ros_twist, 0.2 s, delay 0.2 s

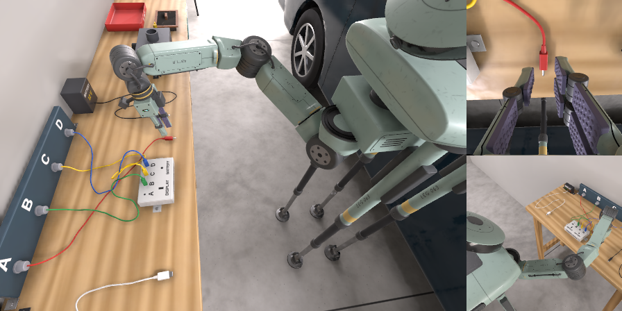R 737 -183 944, -18 1 -98, -6 -100 0, 24. Base. Camera 602 373 1532, -12 -57 -81, -99 14 4

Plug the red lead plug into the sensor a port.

twist: {linear: {x: 0.017, y: 0.001, z: -0.113}, angular: {x: 0.00, y: 0.01, z: -0.02}}
gripper: {position: 0.024}
cmd_vel: {linear: {x: 0.000, y: 0.000}, angular: {z: 0.00}}
